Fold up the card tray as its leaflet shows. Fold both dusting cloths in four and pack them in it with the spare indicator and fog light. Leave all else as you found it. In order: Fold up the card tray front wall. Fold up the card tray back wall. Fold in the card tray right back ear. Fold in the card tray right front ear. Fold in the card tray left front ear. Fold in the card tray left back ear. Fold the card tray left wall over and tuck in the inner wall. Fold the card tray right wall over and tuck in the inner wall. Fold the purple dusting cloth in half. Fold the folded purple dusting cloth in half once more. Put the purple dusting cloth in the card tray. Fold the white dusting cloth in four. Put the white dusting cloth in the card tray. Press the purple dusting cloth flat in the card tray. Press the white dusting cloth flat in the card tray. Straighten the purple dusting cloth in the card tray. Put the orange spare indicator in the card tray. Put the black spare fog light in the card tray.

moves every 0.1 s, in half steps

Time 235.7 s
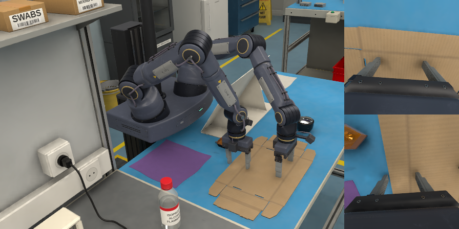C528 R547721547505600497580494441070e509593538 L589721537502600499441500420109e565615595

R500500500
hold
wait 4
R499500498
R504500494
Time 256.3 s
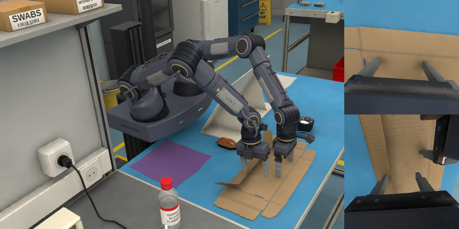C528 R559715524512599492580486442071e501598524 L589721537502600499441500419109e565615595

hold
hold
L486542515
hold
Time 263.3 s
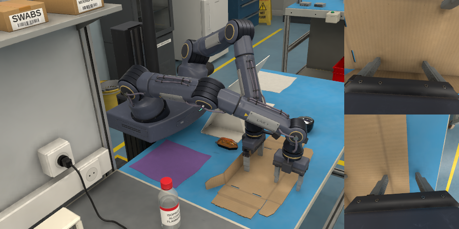C528 R584720511495600503580506441071e518631529 L562721549501600501440501420109e554599594

L501528504
L501530504
hold
hold
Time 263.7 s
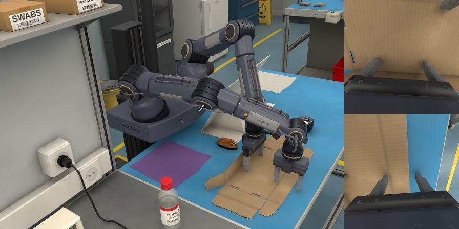C528 R584720511495600503580506441071e518631529 L562721549500600500440500420109e555599595

L501532504
hold
L501530504
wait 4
L501532504
hold
hold
hold
R499500503
R495500504
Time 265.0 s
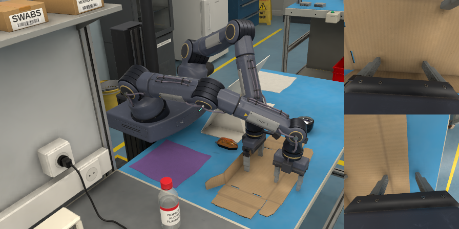C528 R584720511495600503580506441071e518631529 L562721549500600500440500420109e555599595

R494500506
R493502504502500499500
R494502506
R494502506
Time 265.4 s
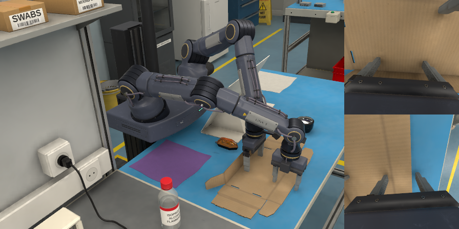C528 R583721513495600504581506441071e517629528 L562721549500600500440500420109e555599595

R495500504
R496502501
hold
hold
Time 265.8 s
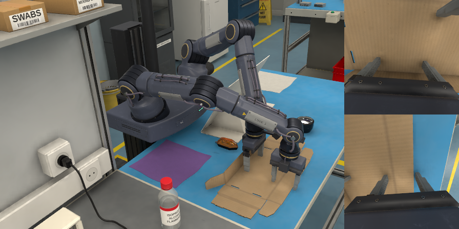C528 R583721513495600504580506441071e517629528 L562721549500600500440500420109e555599595

hold
R500502500
hold
R500500500
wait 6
R496500501
R491502503
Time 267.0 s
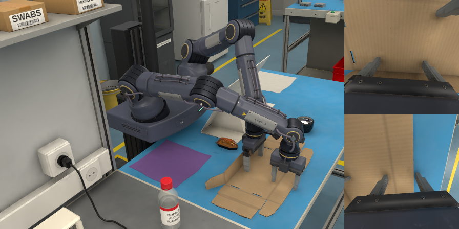C528 R582721514495600504580506441071e517628528 L562721549500600500440500420109e555599595

R487502506
R487502506
R488502508
R486502509
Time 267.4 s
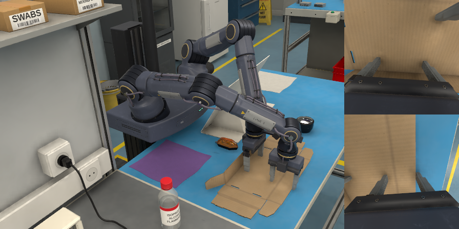C528 R581721514497600503581504441073e516626527 L562721549500600500440500420109e555599595

hold
R486504509
hold
R484504510
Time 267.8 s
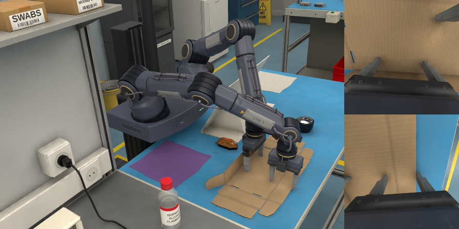C528 R581721514498600503581503441074e515625526 L562721549500600500440500420109e555599595

R484504510504500505507
hold
hold
hold
R485504511
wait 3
R483502512
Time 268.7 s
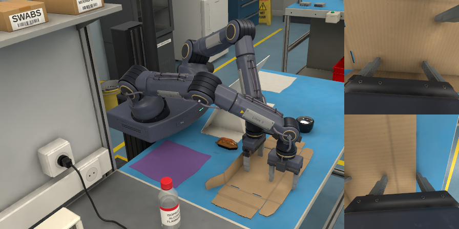C528 R581721514498600502581503441074e515624526 L562721549500600500440500420109e555599595

hold
R483500512
R483500512
R483498512
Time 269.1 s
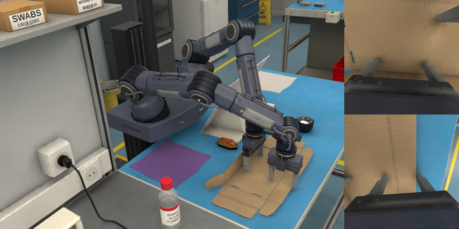C528 R581720514498600502581503441074e515624526 L562721549500600500440500420109e555599595

R481496513
R481494513
R481494513
R481496513
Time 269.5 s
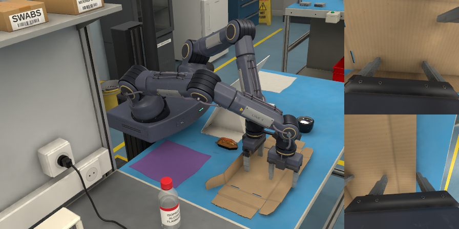C528 R581718514499600502581503441075e514622526 L562721549500600500440500420109e554599595

R481494513
R481494513
R481494513
R483496512
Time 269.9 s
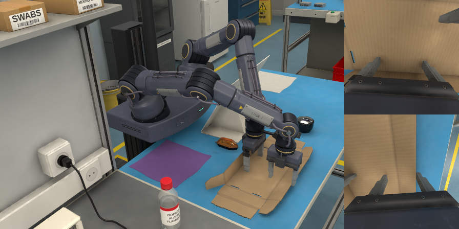C528 R581717515498600502581503441074e513620526 L562721549500600500440500420109e554599595

R483498512
R483500512
R483500512
R483502512
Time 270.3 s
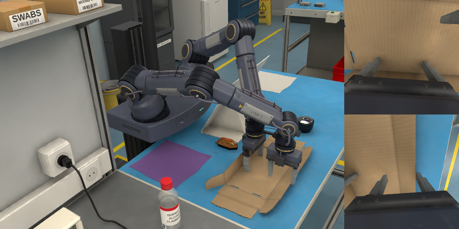C528 R580715515498600502581503441074e513619526 L562721549500600500440500420109e555599595

hold
hold
hold
R483506512
R481506513
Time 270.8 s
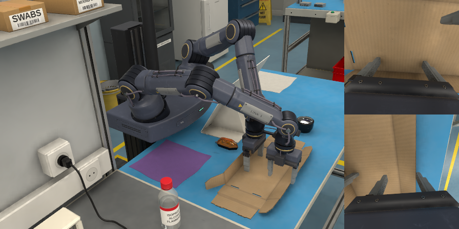C528 R580715515499600502581502441074e513619525 L562721549500600500440500420109e555599595

R480506515
R478506516
R476504517
R476504517
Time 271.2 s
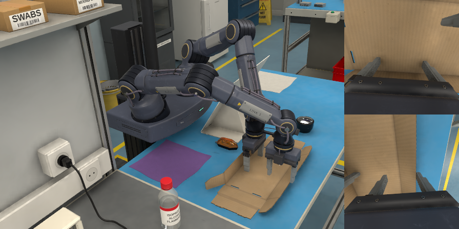C528 R579714516499600502581501441075e512617525 L562721549500600500440500420109e555599595

R475504519
R475506519
R475506519
R475506519
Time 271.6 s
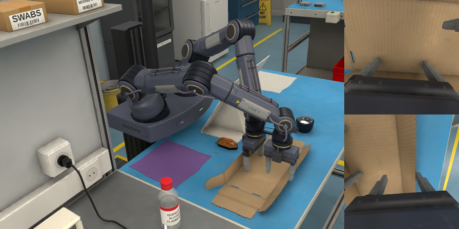C528 R578712516500600501581501441074e511615525 L562721549500600500440500420109e555599595

R475506519
R475508519
R475508519
R475508519
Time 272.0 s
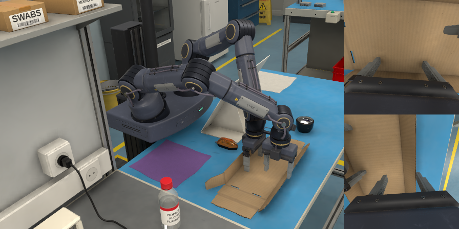C528 R577711518500600501581501441074e510613525 L562721549500600500440500420109e555599595

R474508517
R476510517
R478512516
R480514515
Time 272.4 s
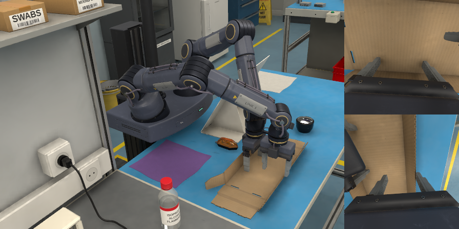C528 R575709519499600502581502441073e509611525 L562721549500600500440500420109e555599595

R481514513
hold
hold
hold
R486514509
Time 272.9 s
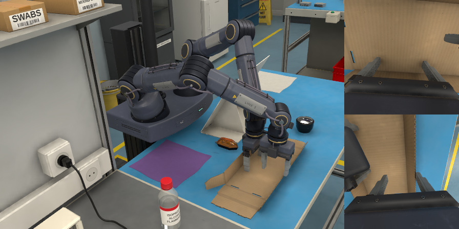C528 R575709519499600502581502441073e509610525 L562721549500600500440500420109e555599595

R488512508
R492508507
R497502503
R501498497504500507500
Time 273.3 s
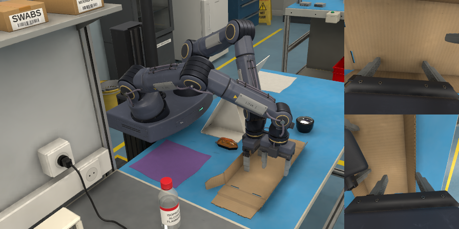C528 R575709519496600503581505441070e510611525 L562721549500600500440500420109e555599595

R509496489504500505500
R511494482504500505500
R511498482504500505500
R510500480504500505500
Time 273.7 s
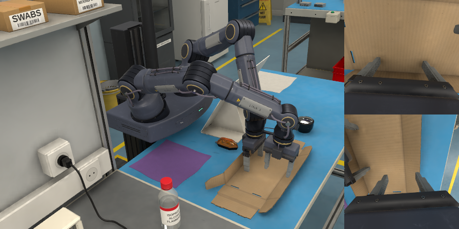C528 R577708516493600506580509441071e512616525 L562721549500600500440500420109e555599595

R510502480504500505500
R509502478504500505500
R508506480
R504510482501500504500
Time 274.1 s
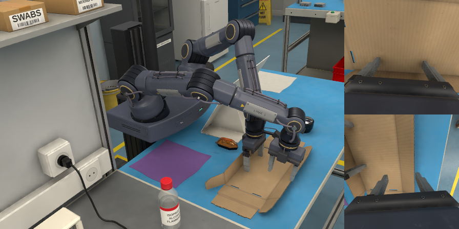C528 R579709512489599509580514442071e515622527 L562721549500600500440500420109e555599595

R501514483501500504500
R497516486503500503500
R496514489503500503500
R499510492
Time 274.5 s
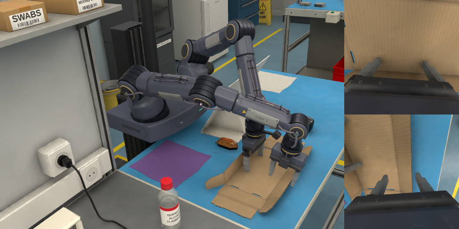C528 R578712509487599511580517442071e517629527 L562721549500600500440500420109e555599595

R500506494
hold
hold
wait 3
R502502499
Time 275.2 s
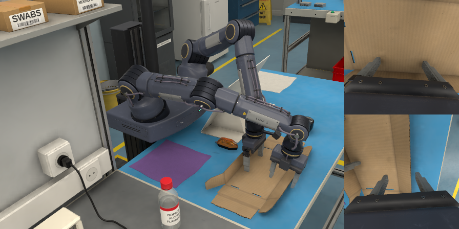C528 R578712508486599511580517442071e517630528 L562721549500600500440500420109e555599595

hold
hold
hold
R497502499
R497504497
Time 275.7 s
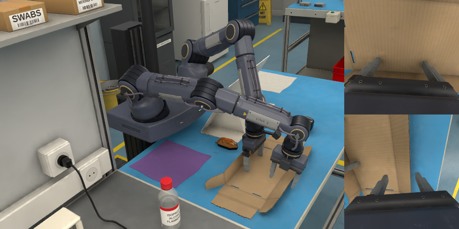C528 R579713508486598511580517442071e517631528 L562721549500600500440500420109e555599595

R494506496
R494510496
R492512496
R490514497
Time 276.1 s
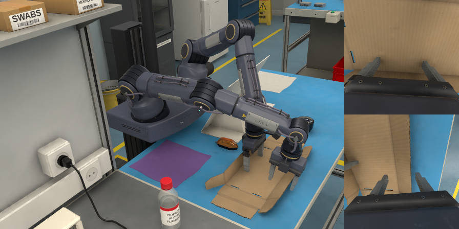C528 R578715507486599511580517442071e517631527 L562721549500600500440500420109e555599595

R488512496
R487512494
R485506494501500502500
R485500499
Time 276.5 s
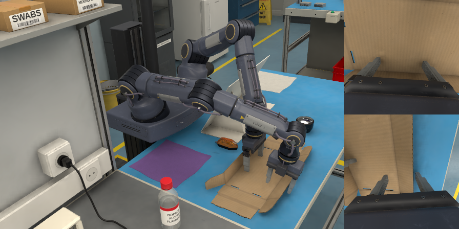C528 R575717506486598511580517442071e515631525 L562721549500600500440500420109e555599595

R486492503
R489488504
R491484503501500502500
R489484506
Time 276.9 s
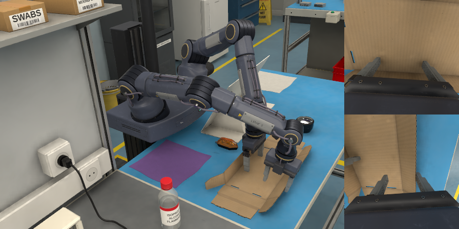C528 R573715507485598511579518442071e513627524 L562721549500600500440500420109e555599595

R490484508501500504500
R490486508
R488486508503500501500
R488486508503500501500
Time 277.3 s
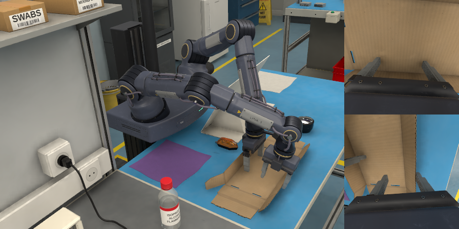C528 R571712508484598511579520442071e512623523 L562721549500600500440500420109e555599595

R486486509
R486486509501500504500
R485488511
R485490511503500503500
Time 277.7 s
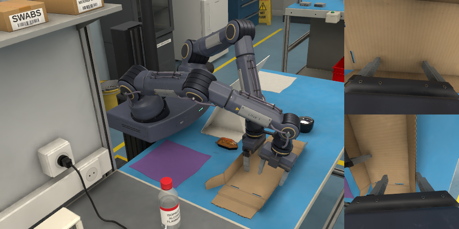C528 R569710510482598512579522442072e511620522 L562721549500600500440500420109e555599595

R483490512
R483492512
R483494512501500504500
R481496513
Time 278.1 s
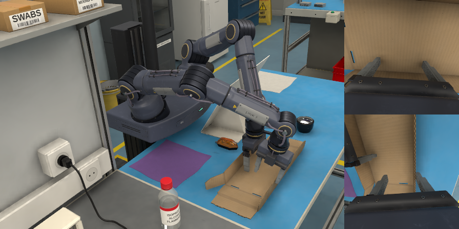C528 R565709512481597514578523443072e509617522 L562721549500600500440500420109e555599595

R481500513
R481502513
R481504513
R481506513
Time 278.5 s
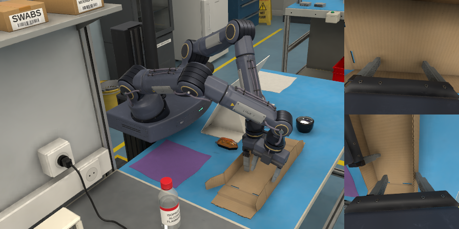C528 R563709514481597513578523443072e507614521 L562721549500600500440500420109e555599595

R481508513
R481510513
R483512512
R483514512
